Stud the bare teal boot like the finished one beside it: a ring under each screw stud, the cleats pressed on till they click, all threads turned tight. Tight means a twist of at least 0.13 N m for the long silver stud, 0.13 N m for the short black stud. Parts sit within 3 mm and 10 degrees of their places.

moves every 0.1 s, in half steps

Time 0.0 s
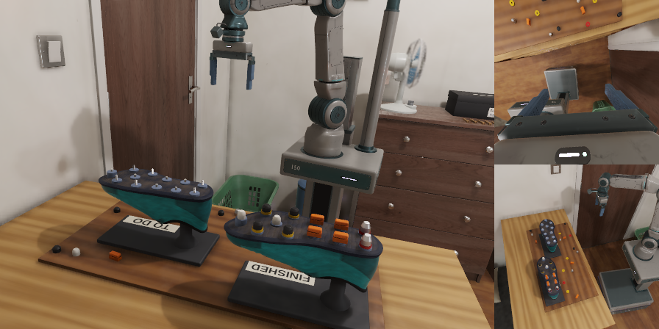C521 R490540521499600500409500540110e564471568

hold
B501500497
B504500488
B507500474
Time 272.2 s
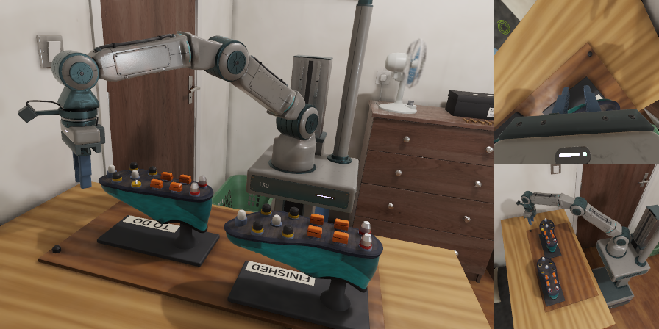C521 R416583419496600496431500572028e485518478

R414580505491422507500
R430586503491430505500
R446590501491438505500
R464592499488450503500
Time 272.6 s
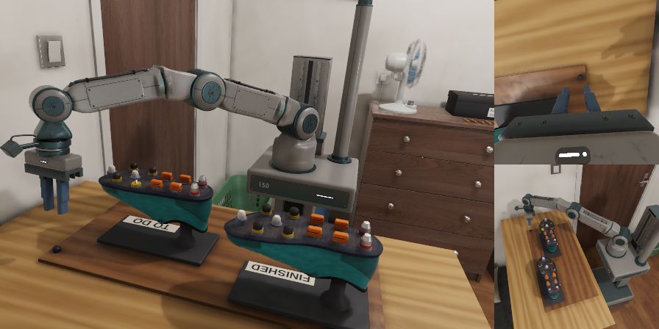C521 R400601420497599488404500527028e472538480

R480588499488462503500
R496578497490476503500
R506564497492488501500
R508536497494496501500
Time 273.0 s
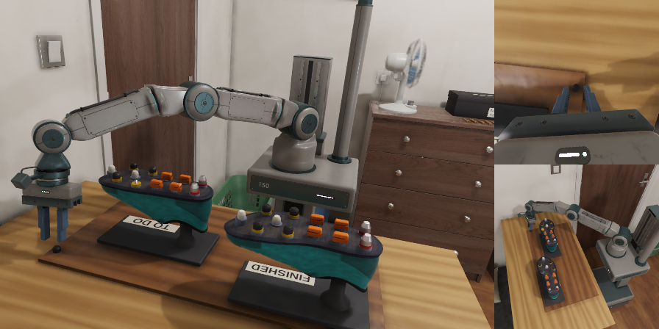C521 R398618419499598480400500508028e468544483

hold
hold
R500500500
R500504500
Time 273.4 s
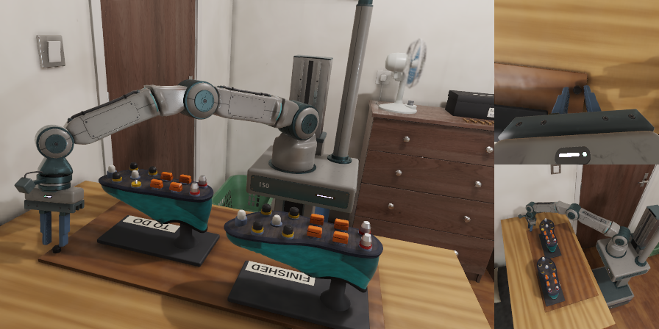C521 R398620419498598479400500507028e468543483

R500514502
R500524502
R500520500
R500510500
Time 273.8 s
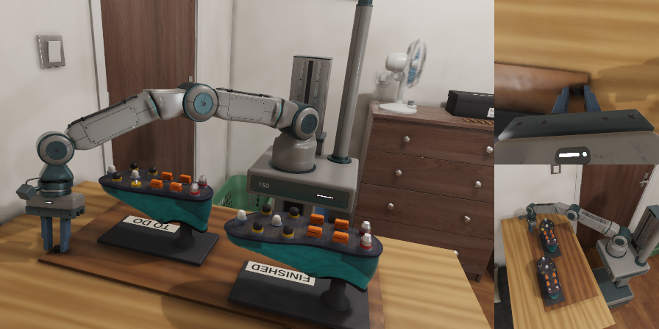C521 R399624419499598479400500507028e468545483

hold
R500500500
R500500500500500500472
R500500500
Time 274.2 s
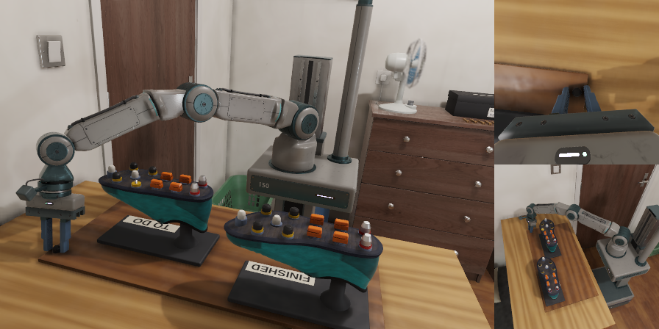C521 R398624419498598479400500507028e468545483

hold
hold
hold
hold
R508470497500478500500
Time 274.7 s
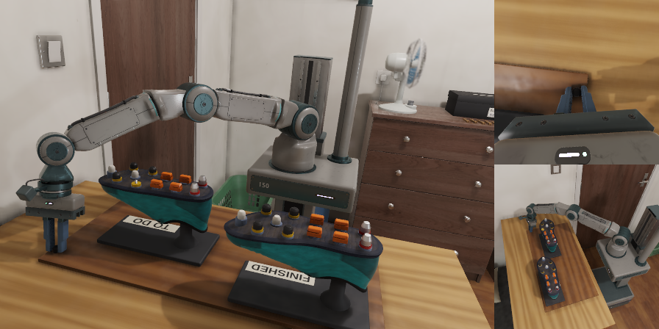C521 R399623419499598479400500506017e468545483

R520440496500454500500
R532414494500436500500
R543402493500422498500
R554390493500412498500
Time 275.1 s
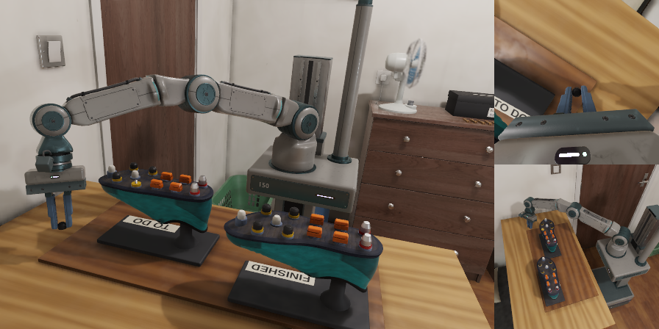C521 R406604418509598481410500456017e469540484

R564388496500406500500
R571388501500402500500
R575394507500402498500
R578408514502402498500
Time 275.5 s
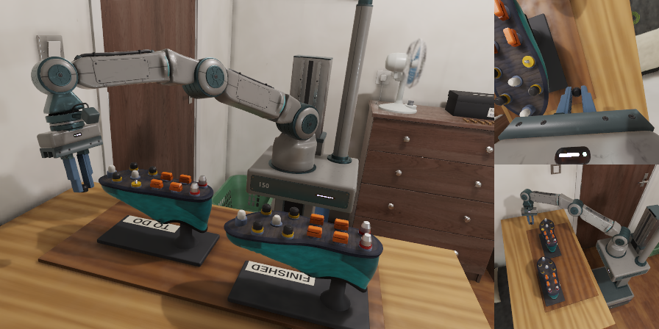C521 R421581418519598491462499407017e474529483

R582426524502402498500
R581450534500408498500
R576474541500416500500
R566500544500430500500
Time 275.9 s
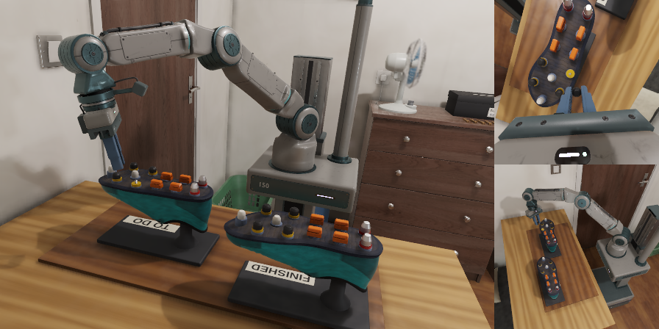C521 R436572425520598504521500402017e482511488

R555516539500448500500
R531514524500470498500
hold
R500502500
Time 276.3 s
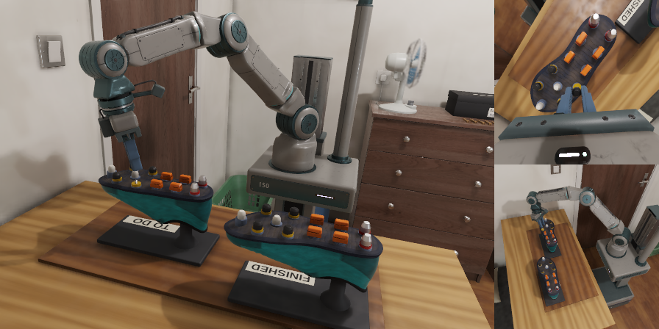C521 R444574430519598509545500411017e486503494

hold
R500502500
R500514500
R500526500
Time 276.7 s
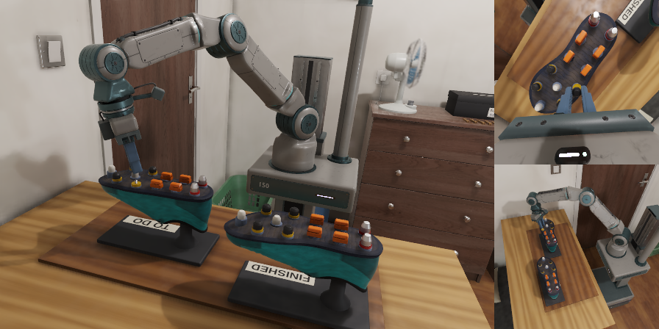C521 R444575430519598509545500411017e486503493

R500528500
R498522500
R500516500
R500512500
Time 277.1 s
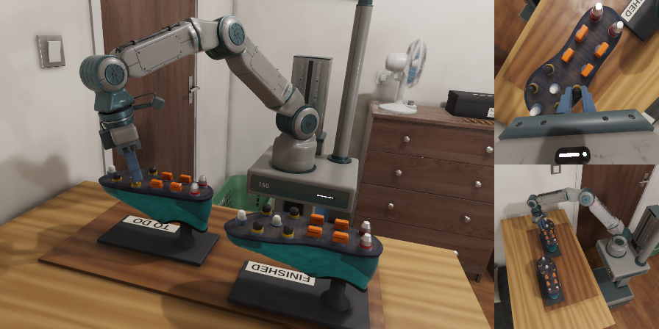C521 R444581430519598509545500411017e485504493

R500508500
R500508500
hold
hold
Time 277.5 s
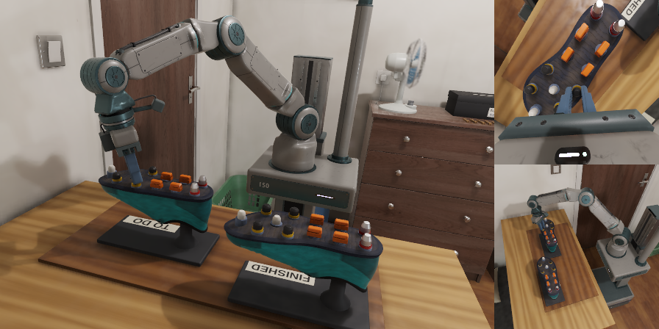C521 R444582430519598509545500411017e485504493

R500504500500500500510
R500504500500500500507
hold
hold
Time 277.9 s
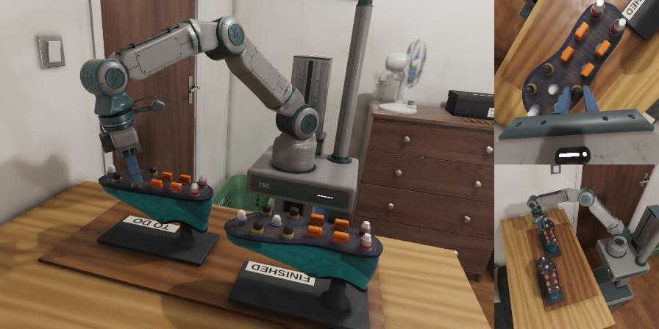C521 R443582430519598509545500411024e485505493

R500498500499500506500
R500496500494500517500
R500494500489500524500
R498498500487500526500
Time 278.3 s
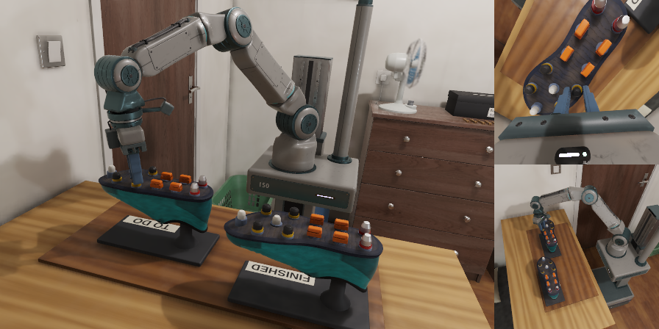C521 R443581430507600504545500411024e489499496

R498502498490500519500
R500500498495500509500
hold
hold
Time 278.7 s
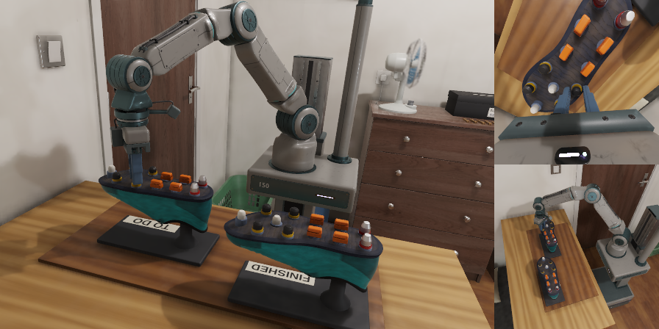C521 R443582430500600500545500411024e492495498

R500500500500500500476
hold
hold
R500500500
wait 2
R500502500500550500500
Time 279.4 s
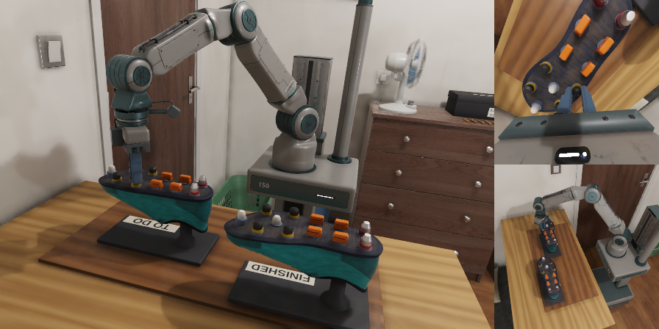C521 R443582430500600500545500411017e492495498

R500504500500600500500
R500504500500620502500
R500504500502620502500
R500504500502620500500
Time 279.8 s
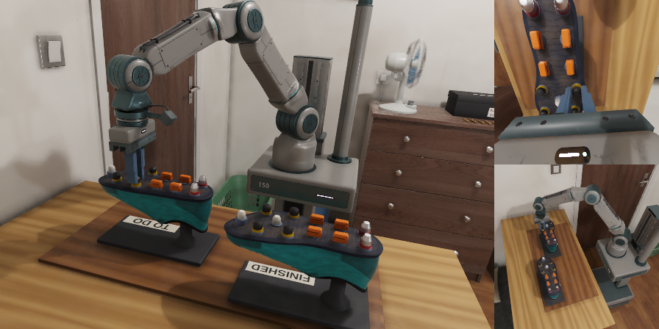C521 R443582430500600500466500406017e496494494

R500504500500620500500
R500504500502620500500
R500504500502620500500
R500504502502622500500
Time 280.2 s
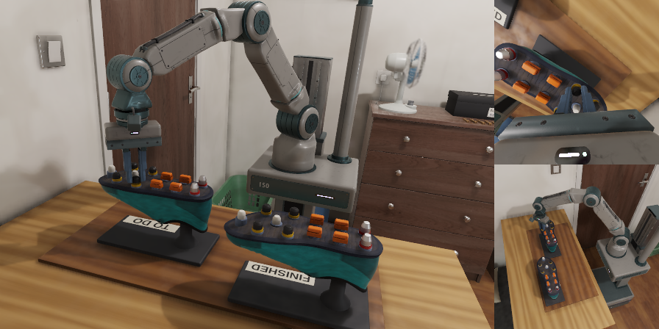C521 R443582430500600500405500468017e500494490

R500504502502622500500
R500504502502620500500
R500504502500620500500
R502504502500620500500
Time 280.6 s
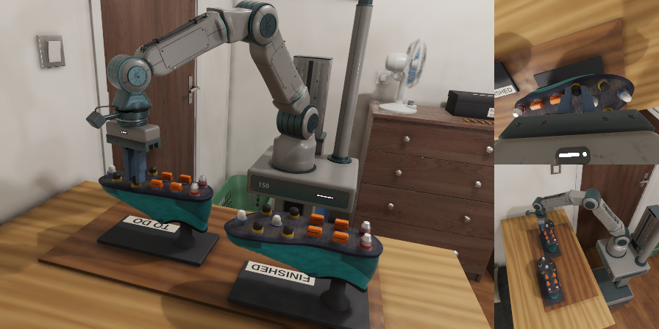C521 R443582430500600499416500554017e505494486

R502502500502620500500
R502502500502620500500
R502502500500622500500
R502502500500622500500
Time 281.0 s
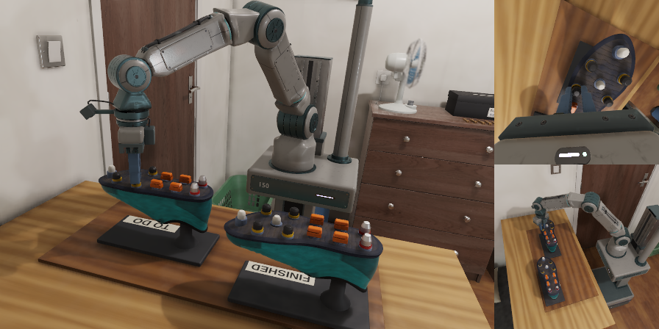C521 R443582430500600500479500598017e509495481

R502502500500620500500
R502502500500620500500
R502502500500620498500
R502502500500620498500
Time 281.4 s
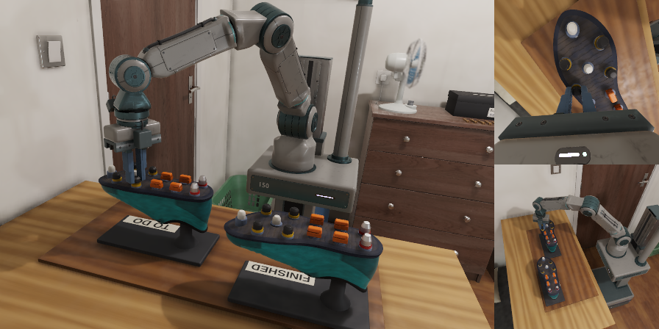C521 R443582430500600500572500570017e513497477

R502502500502620500500
R502502500502620500500e522518469
R502500500500616500500
R502500500500588500500
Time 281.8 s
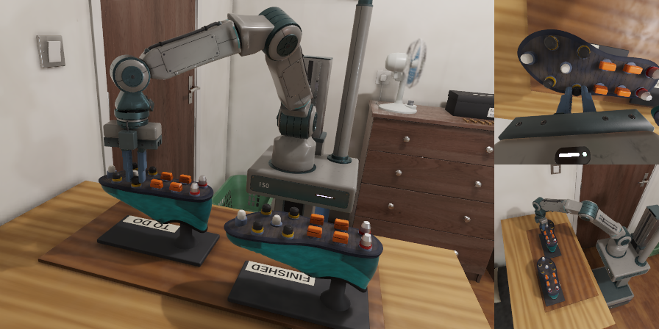C521 R443582430500600500599500488017e518500471

R500500500500546500510
R500500500500478500507
R500500500500416500500
R500500500500388500500
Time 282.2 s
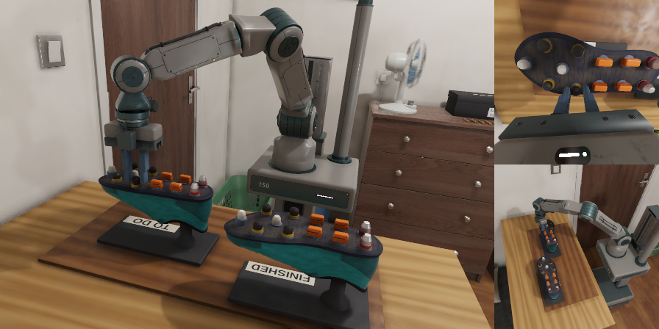C521 R443582430500600500599500487024e517499472

R500498500500384500500
R500500500500382500500
R498500502500382500500
R498500502500384500500
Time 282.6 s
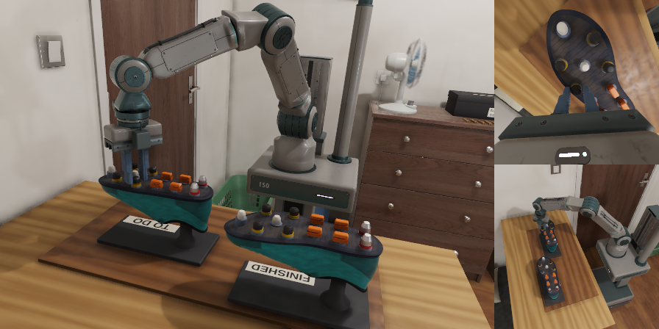C521 R443582430500600500566500575024e513497477

R500498500500384500500
R502500500500382498500
R500500500500382498500
R498500500500384500500
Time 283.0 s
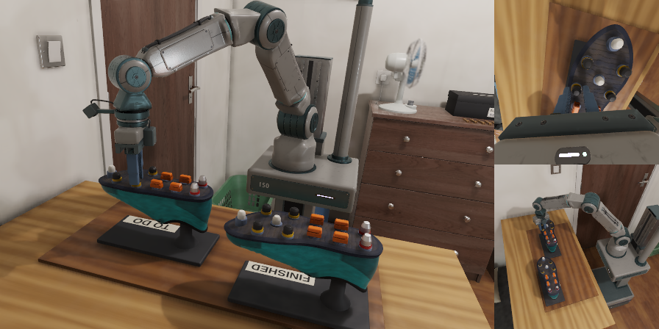C521 R443582430500600500484500599024e508495482

R500500500500384500500
R502500500500382500500
R500500500500382500500
R500500500500384500500
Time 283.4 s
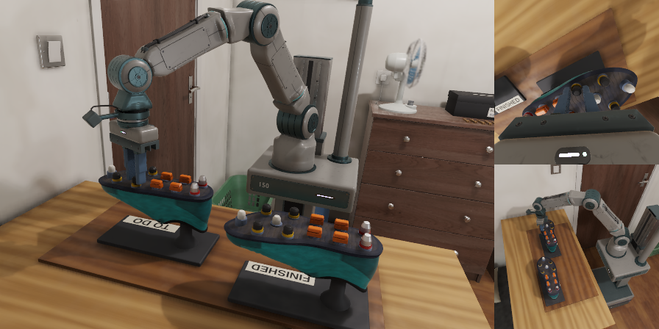C521 R443582430500600500414500551024e504494486

R500500500500384498500
R500500500500384498500
R500500500500382500500
R500500500498382500500
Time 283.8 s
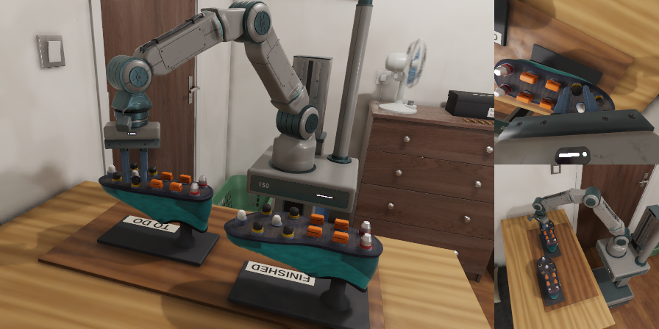C521 R443582430500600500405500467024e500494491

R500498500500392500500
R500500500500432500500
R500500500500474500476
R500500500
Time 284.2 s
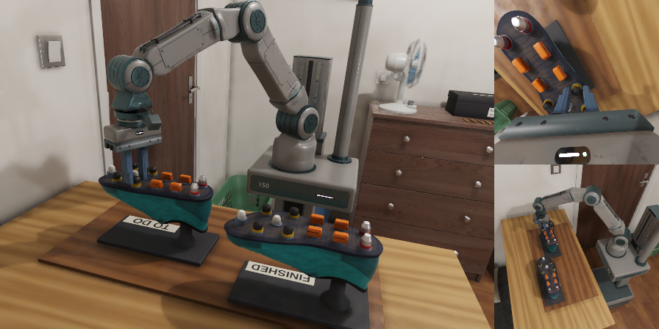C521 R443582430500600500435500424019e497494493

hold
hold
hold
hold
R500500500500550500500
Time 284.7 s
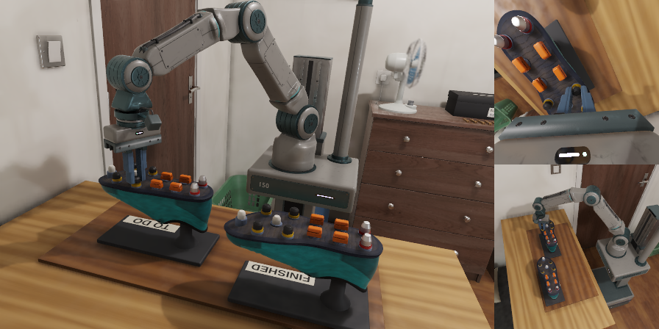C521 R443582430500600500435500424016e497494493

R500500500500598500500
R500500500500616500500
R500500500500616502500
R500500500500616502500e527498476
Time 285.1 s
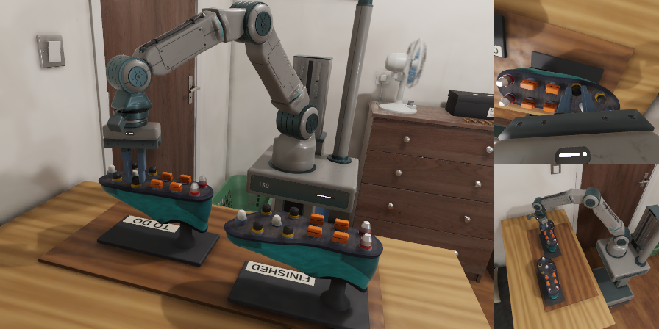C521 R443582430500600500400500493016e501494489

R500500500500616502500
R500500500500618502500
R502500502500618502500
R502500502500616502500
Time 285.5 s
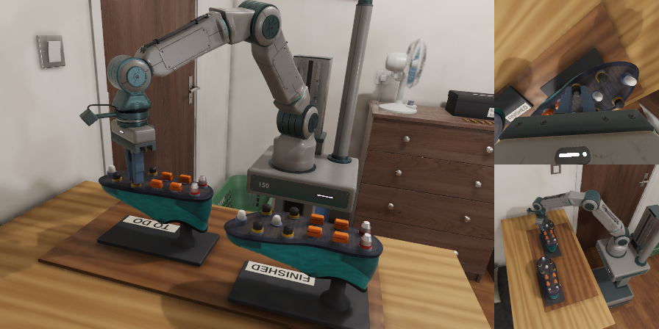C521 R443582430500600500439500579016e506494484

R502500502502616500500
R502500500502618500500
R502500500502618500500
R502500500500616500500
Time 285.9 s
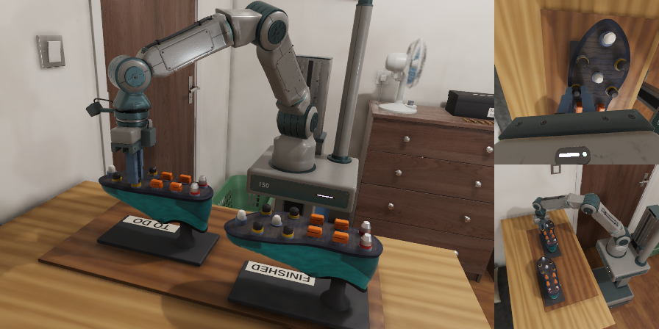C521 R443582430500600500522500598016e510495480

R502500500502616500500
R502500500502618500500
R502500500500618500500
R502500500500616500500
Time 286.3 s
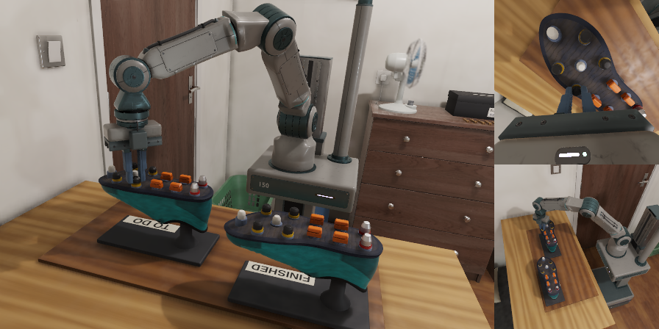C521 R443582430500600500583500555016e514497475

R502500500502616500500
R502500500502618500500
R502500500500610500500
R502500500500568500500
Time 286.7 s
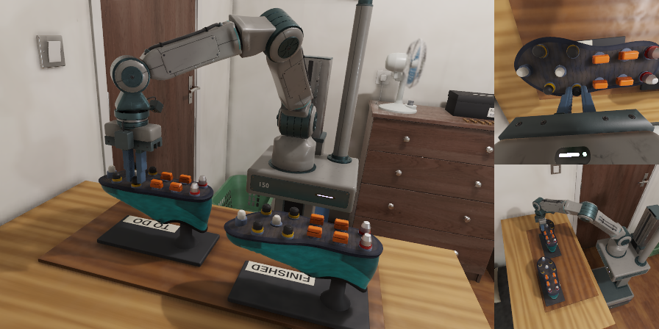C521 R443582430500600500595500467016e518500470

R500500500500516500510
R500500500500454500508e495498505
R500500500500404500500
R500500500500382500500
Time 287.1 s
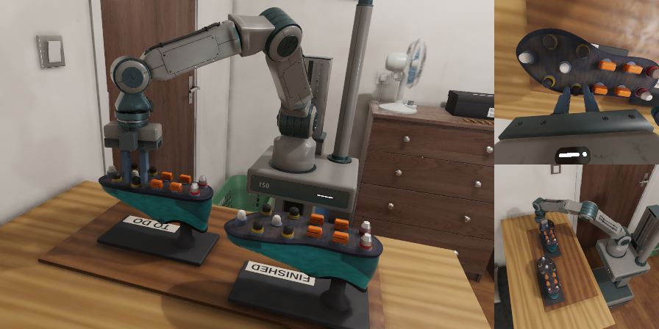C521 R443582430500600500600500499024e517500471

R498498502500380500500
R498500502500380500500
R500500500500380500500
R500500500500380500500
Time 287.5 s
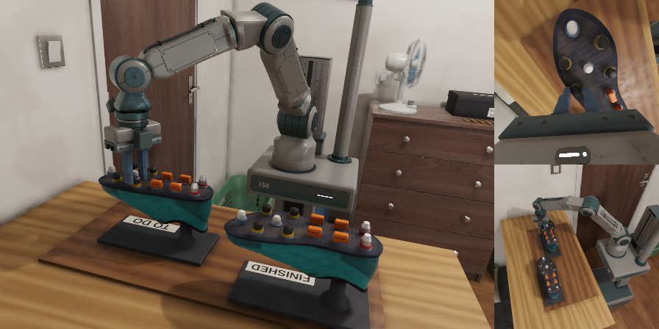C521 R443582430500600500554500584024e513497477

R500498500500380498500
R500500500500380498500
R500500500500380500500
R500500500500380500500
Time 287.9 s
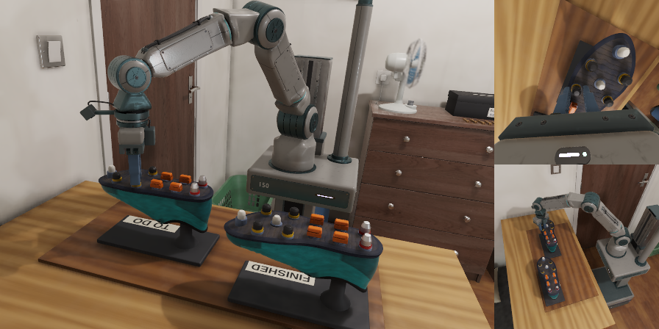C521 R443582430500600500468500595024e508495482

R500500500500380500500
R500500500500380498500
R500500500500378498500
R500500500498378500500
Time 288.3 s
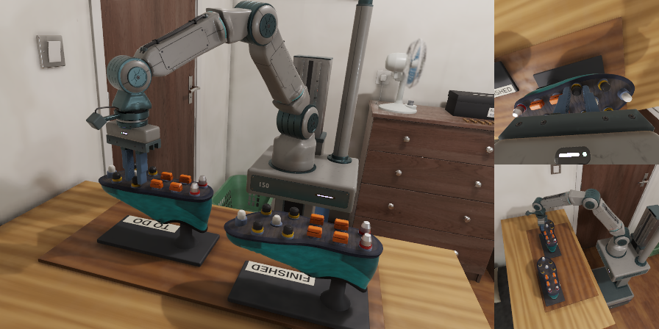C521 R443582430500600500406500534024e504494486

R500500500498380500500
R502498500500380500500
R500500500500380500500
R500500500500380500500
